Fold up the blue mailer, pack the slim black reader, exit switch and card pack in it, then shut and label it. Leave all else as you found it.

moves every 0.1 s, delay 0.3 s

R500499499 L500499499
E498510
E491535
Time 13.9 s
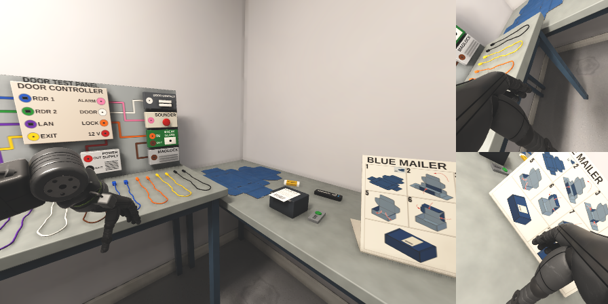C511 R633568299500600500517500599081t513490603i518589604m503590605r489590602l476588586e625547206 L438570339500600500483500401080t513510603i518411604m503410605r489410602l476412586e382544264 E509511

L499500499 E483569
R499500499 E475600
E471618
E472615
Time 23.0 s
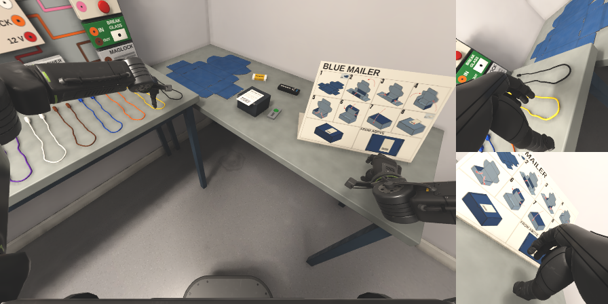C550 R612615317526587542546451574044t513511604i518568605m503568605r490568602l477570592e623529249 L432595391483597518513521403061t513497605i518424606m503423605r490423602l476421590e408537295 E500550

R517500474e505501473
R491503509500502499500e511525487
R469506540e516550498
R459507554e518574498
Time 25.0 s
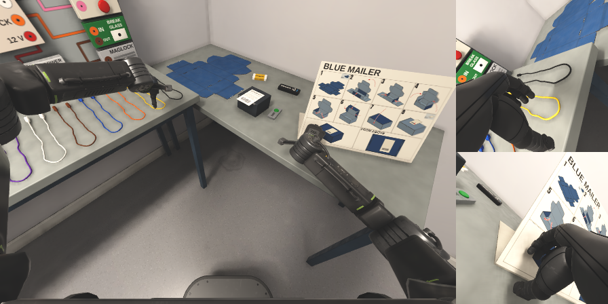C550 R579626369528587541548450572044t513511604i518568605m503568605r490568602l477570592e593604268 L432595391483597518513521403061t513497605i518424606m503423605r490423602l476421590e409537294 E500550

hold
hold
hold
hold
R501500500i500501500
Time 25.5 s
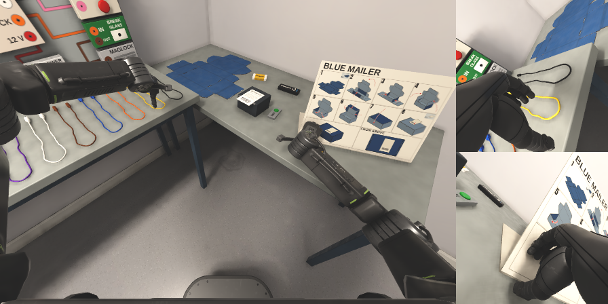C550 R579626371528587542548450572044t513511604i518567605m503568605r490568602l477570592e592604269 L432595391483597518513521403061t513497605i518424606m503423605r490423602l476421590e409537295 E500550

hold
R501500500
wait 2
R504501504
R507501508
R510501514
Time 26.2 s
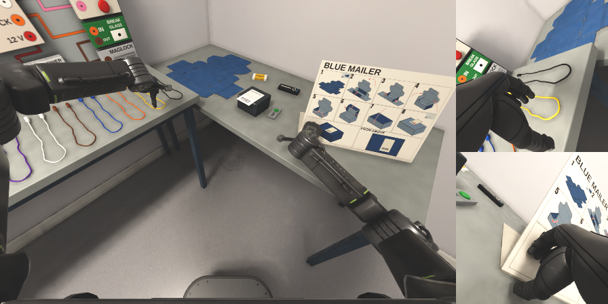C550 R579626372528587542548450572044t513511604i518568605m503568605r490568602l477570592e592604269 L432595391483597518513521403061t513497605i518424606m503423605r490423602l476421590e409537295 E500550

R512501517
R513501519i500501500
R513501519
R514500519
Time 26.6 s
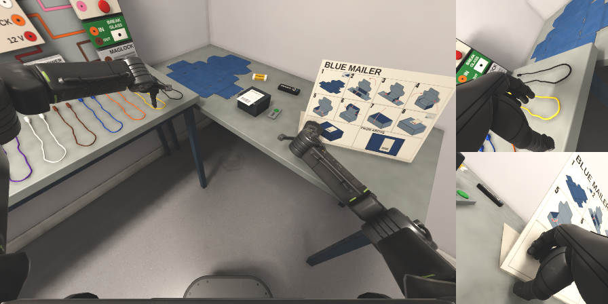C550 R581627375528587542548450572044t513511604i518567605m503568605r490568602l477570592e591603271 L432595391483597519513521403061t513497605i518424606m503423605r490423602l476421590e409537295 E500550

R513499518
R510499513i500502500
hold
hold
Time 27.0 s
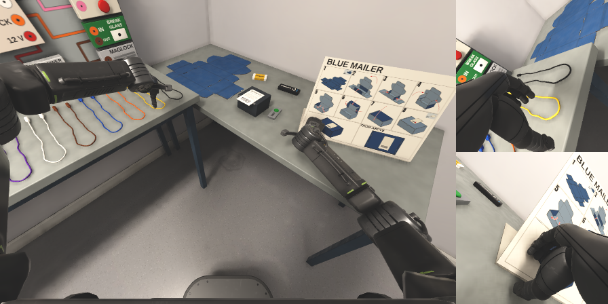C550 R586627381528587541548450572043t513511604i518566605m503568605r490568602l477570592e590601275 L432595391483597518513521403061t513497605i518424606m503423605r490423602l476421590e409537295 E500550

Ri500502500
hold
hold
Ri500499500
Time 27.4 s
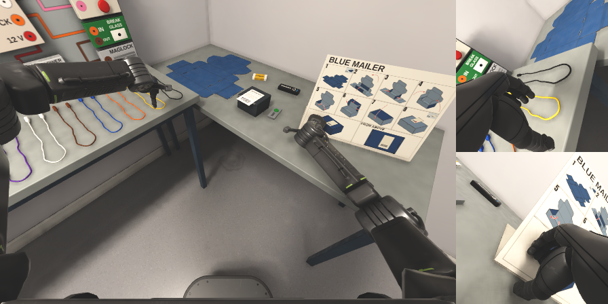C550 R587627384528587541548450572044t513511604i518568605m503568605r490568602l477570592e589600276 L432595391483597518513521403061t513497605i518424606m503423605r490423602l476421590e409536295 E500550

Ri500499500
R499499499
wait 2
R492484491498499500500t500494500i500505500m500505500r500505500l500505499
R485471484496497501500t500489500i500511500m500511500r500511500l500507499
R481466484492493501500t500484500i500515500m500516500r500516500l500511497
R481470489487489500500t500484499i500515500m500515500l500510496e510484507
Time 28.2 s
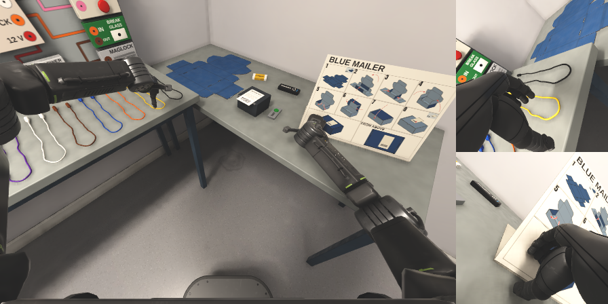C550 R587627383528587541548450572046t513510605i518568605m503569605r490569602l477571592e589600276 L432595391483597518513521403061t513497605i518424606m503423605r490423602l476421590e409536294 E500550

R482475496483486500500m500510500r500509500l500509496
R482478499481484500500t500495499r500505500
R482478500481484500500i500501500
R482478500481484501500
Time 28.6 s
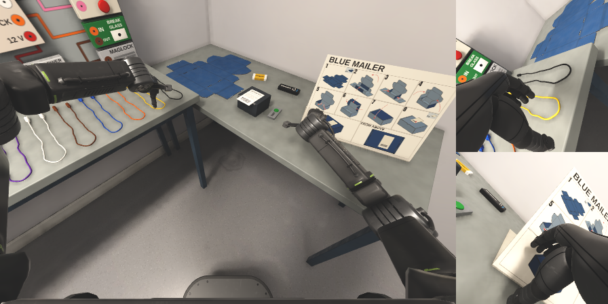C550 R580616379523592531539462584081t513491604i518587605m503587605r489586603l477584588e593597277 L432595391483597518513521403061t513497605i518424606m503423605r490423602l476421590e409537295 E500550

R482478500481484501500
R482478500481484501500
R481478501481484500500e491471524
R482479501482484500500e492468523
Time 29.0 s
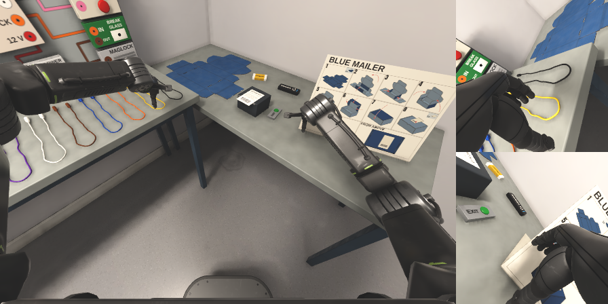C550 R575611379519597517526478594081t513491604i518588605m503587605r489588603l477586587e592590282 L432595391483597518513521403061t513497605i518424606m503423605r490423602l476421590e409537295 E500550

R487484500487489500500e494474518
hold
hold
R500498499499499500500
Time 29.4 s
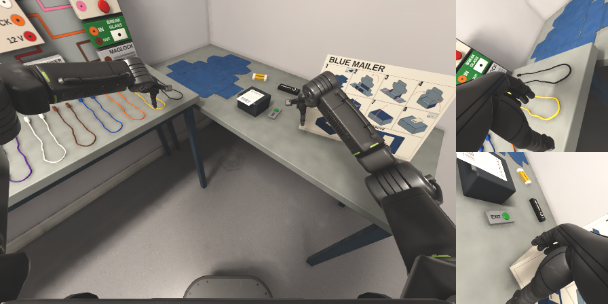C550 R569605379518598501509497600081t513491604i518587605m503587605r489588603l477586587e590581289 L432595391483597518513521403061t513497605i518424606m503423605r490423602l476421590e409537294 E500550

R500499499
hold
hold
B501500500
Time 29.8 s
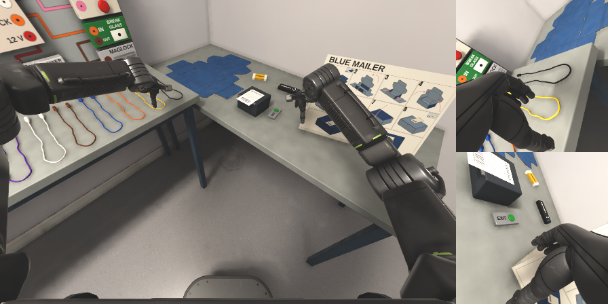C550 R569604379518598498507500600081t513491604i518587605m503587605r489588603l477586587e590580290 L432595391483597518513521403061t513497605i518424606m503423605r490423602l476421590e409536294 E500550

B505502499
B510504498
B516507497
B521509497
B527511496
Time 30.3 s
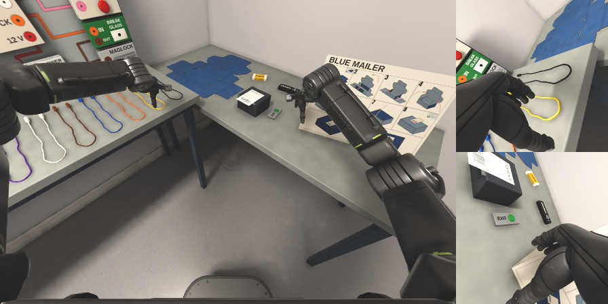C550 R569604379517598499507500600081t513491604i518587605m503587605r489588603l477586587e589580291 L432595391483597519513521403061t513497605i518424606m503423605r490423602l476421590e408537296 E500550

B531513494
B536515493
B540517493
B545518493
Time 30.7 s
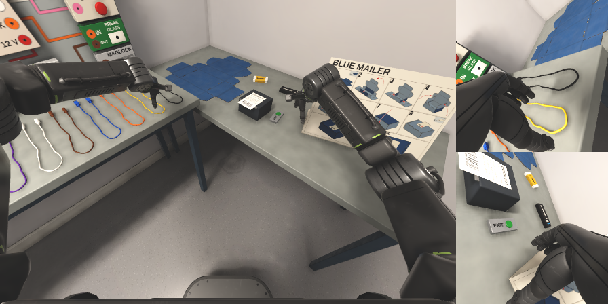C550 R569604380517598498507500600081t513491604i518587605m503587605r489588603l477586587e590580290 L432595391483597518513521403061t513497605i518424606m503423605r490423602l476421590e409537295 E500550

B548519492
B551521491
B554522490
B556523490
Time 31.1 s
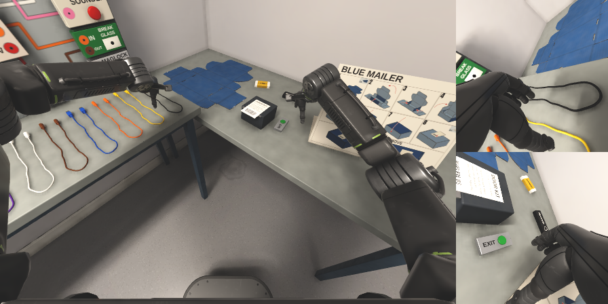C550 R569604380518598498507500600081t513491604i518587605m503587605r489588603l477586587e589580293 L432595391483597519513521403061t513497605i518424606m503423605r490423602l476421590e408537298 E500550

B558523490
B559524490
B560524489
B560525489
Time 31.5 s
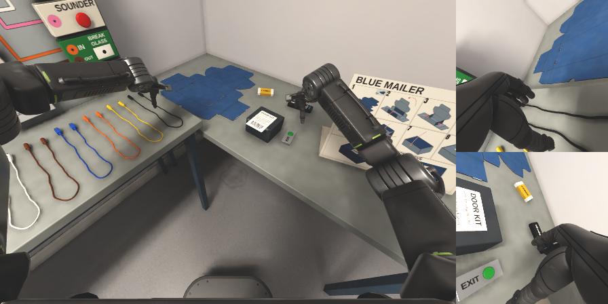C550 R569604379517598498507500600081t513491604i518587605m503587605r489588603l477586587e589580293 L432595391483597518513521403061t513497605i518424606m503423605r490423602l476421590e408537298 E500550

B560525490
B559524490
B558523490
B556523490
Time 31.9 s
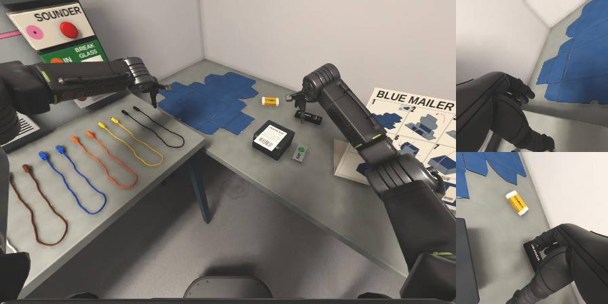C550 R569604379517598498507500600081t513491604i518587605m503587605r489588603l477586587e589580293 L432595391483597518513521403061t513497605i518424606m503423605r490423602l476421590e407536298 E500550

B554522491
B551521491
B548519492
B544518492
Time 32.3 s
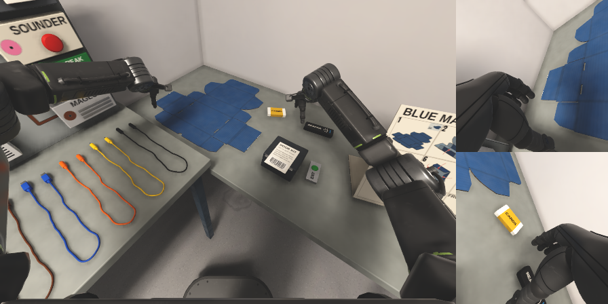C550 R569604379518598498507500600081t513491604i518587605m503587605r489588603l477586587e589580292 L432595391483597518513521403061t513497605i518424606m503423605r490423602l476421590e408536297 E500550

B540516493
B535515493
B530513495
B526511496
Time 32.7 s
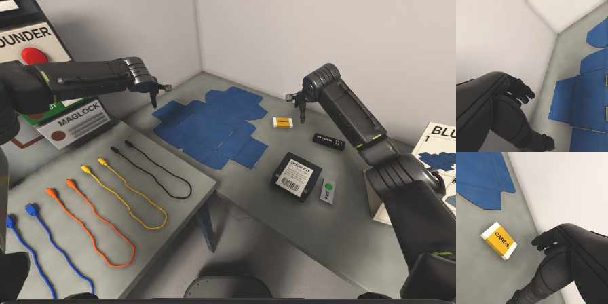C550 R569604379518598498507500600081t513491604i518587605m503587605r489588603l477586587e590580291 L432595391483597518513521403061t513497605i518424606m503423605r490423602l476421590e408536296 E500550

B521508497
B515506497
B509504498
hold
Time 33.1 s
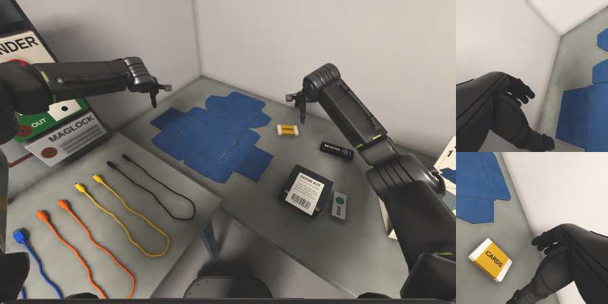C550 R569604379518598498507500600081t513491604i518587605m503587605r489588603l477586587e590580290 L432595391483597518513521403061t513497605i518424606m503423605r490423602l476421590e408536295 E500550

hold
hold
hold
hold
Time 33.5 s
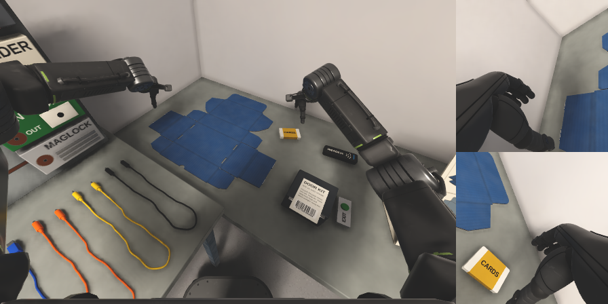C550 R569604379518598498507500600081t513491604i518587605m503587605r489588603l477586587e590580289 L432595390483597518513521403061t513497605i518424606m503423605r490423602l476421590e408536294 E500550

hold
hold
hold
R499515502t500505501i500498501m500498500r500499500l500498501e499500500
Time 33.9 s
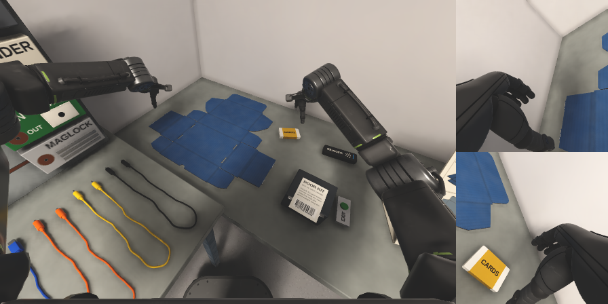C550 R569604379518598498507500600081t513491604i518587605m503587605r489588603l477586587e590580290 L432595391483597518513521403061t513497605i518424606m503423605r490423602l476421590e409536294 E500550

R497532505t500508501i500492501m500493500r500493500l500496502e496503501
R496546508i500490501m500490500r500490500l500496502
R496551508t500505500i500496500m500495500r500496500l500496502
R497552506t500503500i500498499m500496500r500496500
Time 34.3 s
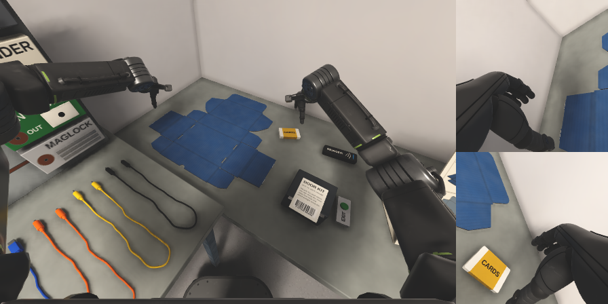C550 R568608380518598498507500600077t513495605i518584606m503585605r489586603l477584588e590580290 L432595391483597518513521403061t513497605i518424606m503423605r490423602l476421590e409536295 E500550

R498551504t500503501i500501500m500499500
R499542501t500509501i500496501m500497500
R499530499t500501500i500499500m500499500
R500516499t500506500i500496500m500498500
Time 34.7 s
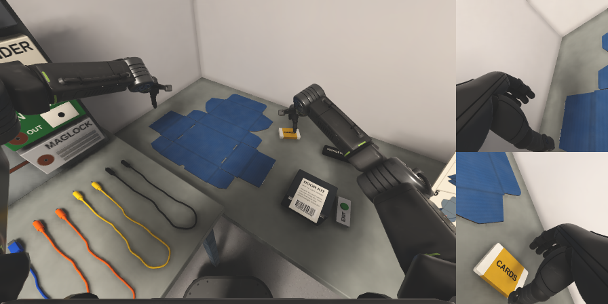C550 R567626383517598498507501600065t513501605i518579606m503578605r490578603l477580590e586585290 L432595391483597518513521403061t513497605i518424606m503423605r490423602l476421590e409536294 E500550

Rt500511500i500494500m500497500
Rt500497499i500501499m500501500
Rt500494499
Rt500490499i500504500m500502500
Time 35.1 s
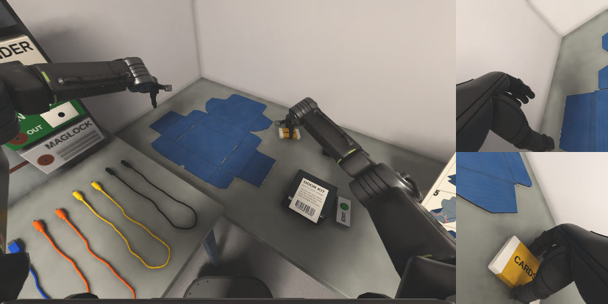C550 R567632383518598498507501600056t513507605i518575606m503576605r490578603l477580590e585587289 L432595391483597518513521403061t513497605i518424606m503423605r490423602l476421590e409536294 E500550

Rt500495500i500502500
Rt500504500i500495500m500495500r500496500l500496502
R500500499t500504500i500496500
Ri500496500m500495500l500496501
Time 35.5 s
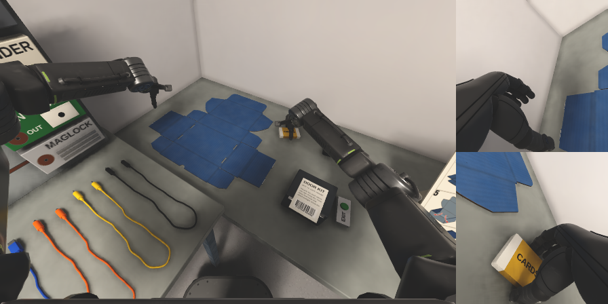C550 R567632383518598498507500600065t512500605i518578606m503578605r490578603l477580590e584587289 L432595391483597518513521403061t513497605i518424606m503423605r490423602l476421590e409536294 E500550

Rt500503500i500495500m500495500r500496500l500495501
Rt500504500m500495500r500496500l500494500
Ri500495500m500495500r500496500l500495500
Rt500499500i500499500m500499500r500496500l500496500
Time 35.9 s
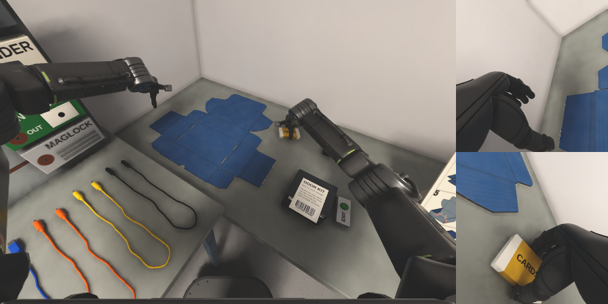C550 R567632383518598498507500600055t513505605i518572605m503572605r490574603l477574592e584588289 L432595391483597518513521403061t513497605i518424606m503423605r490423602l476421590e409536294 E500550

Rt500506500i500497500m500499500r500494500l500497500
Rt500514499i500494499m500497499
Rt501520498i500491499m500495499
Rr500497499
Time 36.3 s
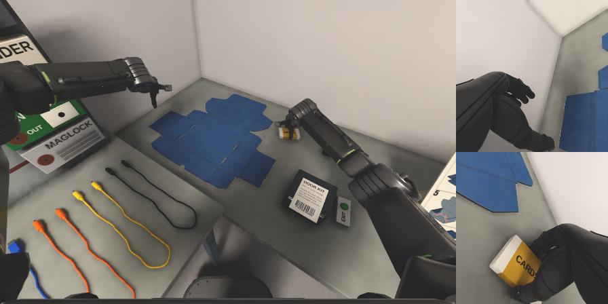C550 R567632383518598498507500600052t513505605i518570605m503570606r490568603l477568592e584588289 L432595391483597518513521403061t513497605i518424606m503423605r490423602l476421590e409536294 E500550

Rt500519498i500489499m500493499l500497500
R500500498
Rl500498500
hold
R500501499
hold
